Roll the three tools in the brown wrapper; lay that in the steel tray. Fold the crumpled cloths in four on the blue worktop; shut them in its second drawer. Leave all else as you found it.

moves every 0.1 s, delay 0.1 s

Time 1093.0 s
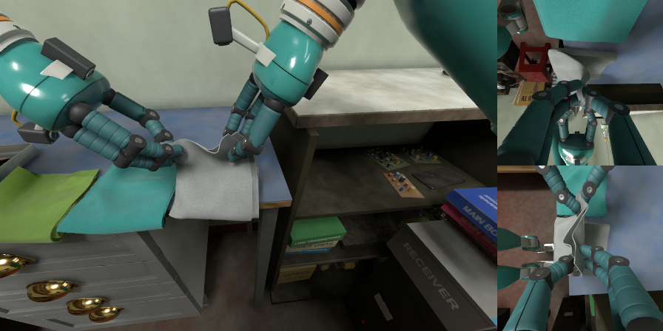C540 R495535301453588499490496599000t500492647i512506648m488509648e578521268 L472536297567574510490496599000t500506646i512495648m488496647e377469248 E494540

R499509509497500494500 L499509509496500503500e510501511
R499510509497500494500 L499511508496500503500
R499510508497500494500e494491509 L500510509496500504500
R499511508497500494500e496490510 L500511509495500504500
R500510508497500494500e496489510 L499509509496500504500
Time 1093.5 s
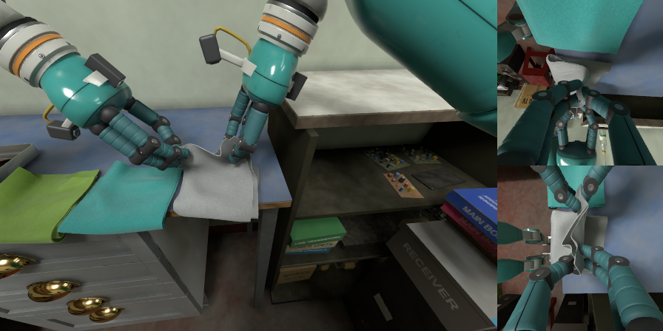C540 R495540305463593493490504599000t500492647i512506648m488509648e573517272 L472541302562579503491503600000t500506646i512495648m488496647e382471254 E494540

R500505506e497492506 L499505506
Ri500480490
hold
hold
hold
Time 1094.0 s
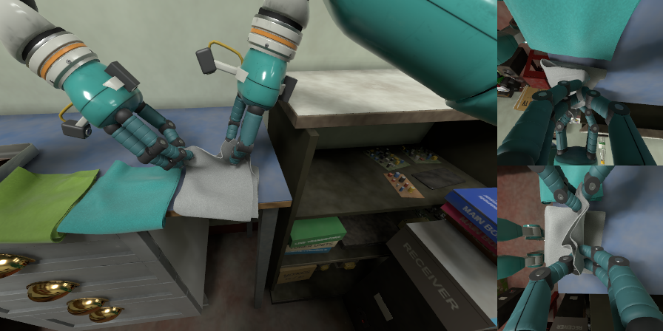C540 R495543308468594490490507599000t500492647i512506648m488509648e572514275 L472544305559581500491507599000t500506646i512495648m488496647e385472257 E494540

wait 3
R502504500500502499500 L501503501500501501500
R504507500500503498500 L502507503500502502500
R504508500500503497500 L503509504500503502500
R504507501501503497500 L502508505500504502500
R504508501501504498500 L502508504500504502500
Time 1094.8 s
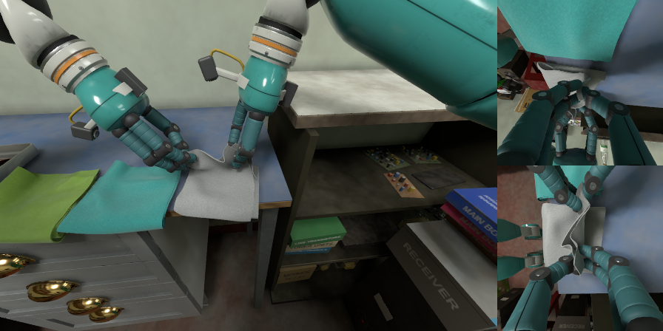C540 R496545308470595491494507600000t500492647i512506648m488509648e572514275 L473546306557582498494506600000t500506646i512495648m488496647e387473259 E494540

R504508501500504498500 L502508504500503502500
R504508501500504497500 L503509504500503502500
R503507500500503497500 L502508505500503502500
R503505500 L501505503
R502502500 L499502501500501501500
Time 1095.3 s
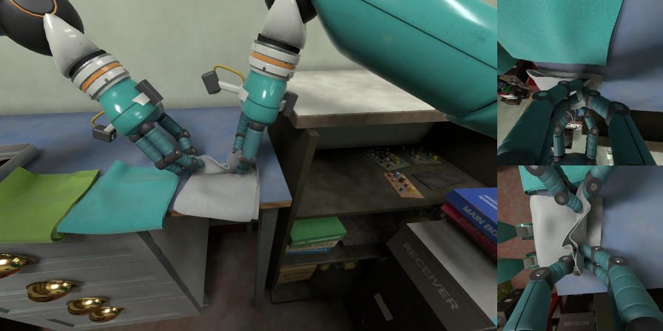C540 R497549308474596493500507600000t500492647i512506648m488509648e572515274 L475550308555583494500507600000t500506646i512495648m488496647e392476263 E494540

L499500500
hold
hold
R501501500t500524486 L499501500500500500500t500477486
R501502500t500516491i500488494m500488494 Lt500485491i500511494m500510494
Rt500499497i500503498m500502498 L499501500t500502497i500496498m500495498
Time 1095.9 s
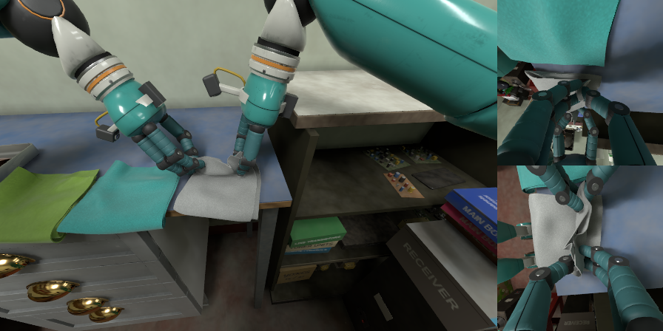C540 R497550309474596493500507600000t500492647i512506647m488509648e573516274 L475551308554584494501507600000t500506646i512495648m488496647e393477263 E494540

R501501500t500487499i500514499m500511499 L499501501t500514499i500486499m500484499
R501501502t500484500i500516500m500513499 L499501502t500517500i500484499m500483500
R500500503m500511500 L500500503m500486501
R499499504t500495500i500506500m500505500 L501499504t500506500i500494500m500494500
R499499505i500501500 L501499505t500501500m500499500
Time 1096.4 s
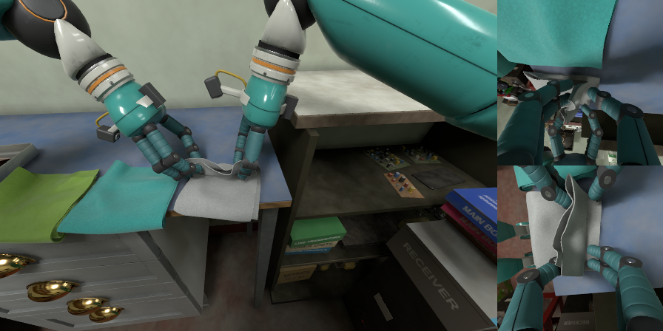C540 R498550309474596493501507600024t500479645i512520646m488520646e573515274 L475551309554584494501507600024t500521645i512480646m488480647e393477263 E494540

R500498506 L500498506
R500497506 L500498506
R500496506 L500496506
R500495505 L500494506
R500490504 L500490505
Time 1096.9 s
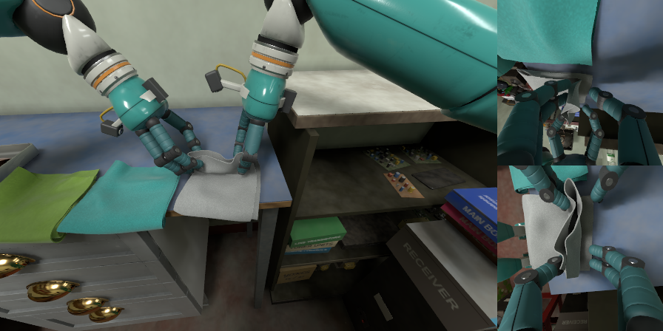C540 R498549312474596493501507600027t500478645i512521646m488521646e572514275 L475550312554584494501507600027t500523645i512479646m488479646e394477264 E494540

R500485504 L500486503e500489502
R500480503 L500480502
R500477501e502485509 L500476501
R500475500e506479512 L500474500
R500476500e507478512 L500476499
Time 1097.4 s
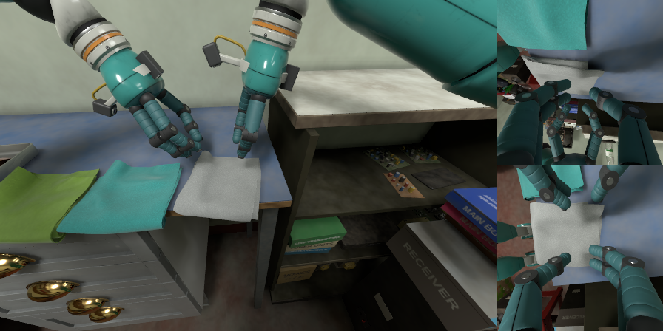C540 R498540314474596493501507600027t500478645i512521646m488521646e571509278 L475541314554584494501507600027t500523645i512479646m488479646e394472265 E494540

R500486500e504487507 L500486499
R500495500e502495502 L500495500
hold
hold
hold
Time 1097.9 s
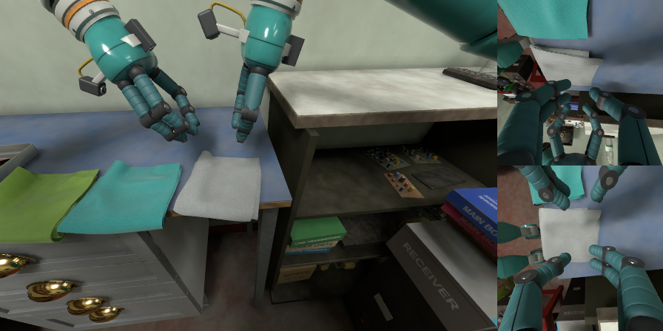C540 R498534314474596493501507600027t500478645i512521646m488521646e573503282 L475535314554584494501507600027t500523645i512479646m488479646e393468264 E494540

B496503500
B490508500
B483515500
B476520500
B470525500
B465529501
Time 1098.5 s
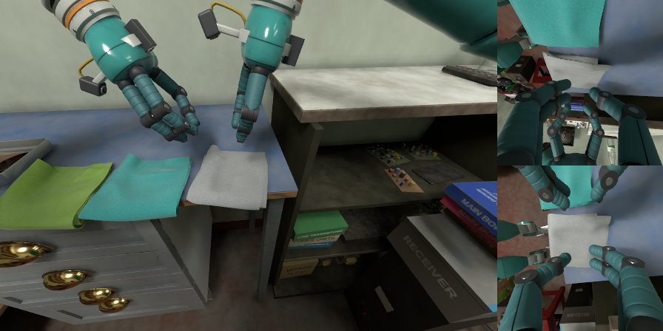C540 R496534313474596493500507600027t500478645i512521646m488521646e571503279 L474535312554584494500507600027t500523645i512479646m488479646e391468260 E494540

B461532501
B458534500
B457536500
B457536500
B457535500
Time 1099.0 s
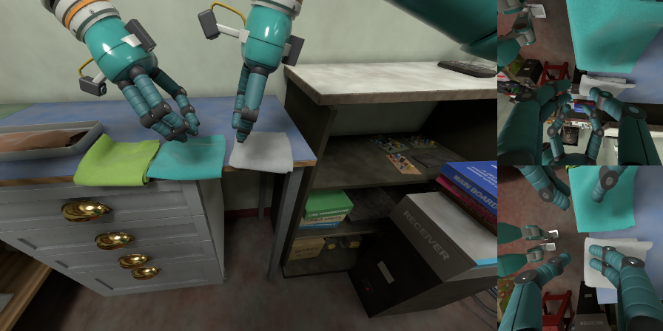C541 R498531315474596493500507600027t500478645i512521646m488521646e573501283 L475532315554584494501507600027t500523645i512479646m488479646e393466266 E494540

B459533500
B463531501
B467527501
B472523500
B478518500
